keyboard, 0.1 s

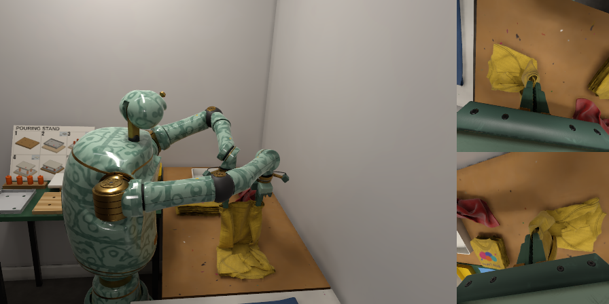R 164 674 1293, -6 97 24, 25 24 -94, 3. L 34 676 1262, 1 100 -6, -22 6 97, 4. Base. Camera 878, 2 34 94, 100 -7 0

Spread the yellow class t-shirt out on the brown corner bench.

R> s2 x3 L> s2 x4 B 0 0 0.2
